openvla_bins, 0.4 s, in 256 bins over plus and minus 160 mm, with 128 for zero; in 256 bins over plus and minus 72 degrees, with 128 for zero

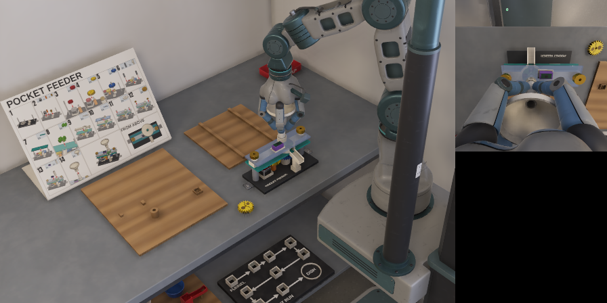R 150 -75 1700, 7 78 62, -99 -3 15, 14, tips 0 -16 157, 16 0 157, 0 17 157, -17 0 156. Base. Camera 1148, -8 -78 -62

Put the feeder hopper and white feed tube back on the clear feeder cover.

128 130 130 128 128 128 0 128 128 128 128 128 128 128 127 128 128 128 128 128 128 128
